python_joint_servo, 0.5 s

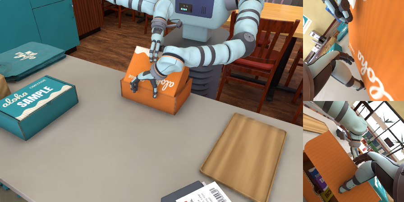R joints 94 45 -85 128 65 -100 130, 454 -18 966, 22 5 -97, 95 21 23, 77, tips 13 -7 104, 18 84 105, 3 83 106. L joints 71 25 -49 61 113 -77 -30, 574 -5 873, 1 -6 -100, -4 100 -6, 68, tips 13 1 104, 18 -80 105, 3 -79 105. Torso joints 232. Base. Camera 1203 347 1373, -71 -36 -60, -46 89 1
right.servo_j([1.633, 0.782, -1.480, 2.241, 1.140, -1.745, 2.276])
right.gripper.move(0.077)
right.move_thumb(0.013, -0.007, 0.104)
right.move_index(0.018, 0.084, 0.105)
right.move_middle(0.003, 0.083, 0.106)
left.servo_j([1.233, 0.431, -0.862, 1.063, 1.966, -1.342, -0.519])
left.gripper.move(0.068)
left.move_thumb(0.013, 0.001, 0.104)
left.move_index(0.018, -0.080, 0.105)
left.move_middle(0.003, -0.079, 0.105)
torso.move(0.232)
base.move(0.000, 0.000, 0.000)

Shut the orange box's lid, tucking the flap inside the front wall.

right.servo_j([1.592, 0.761, -1.486, 2.110, 1.148, -1.618, 2.139])
right.gripper.move(0.063)
right.move_thumb(0.013, -0.002, 0.105)
right.move_index(0.018, 0.083, 0.106)
left.servo_j([1.234, 0.430, -0.862, 1.061, 1.966, -1.342, -0.520])
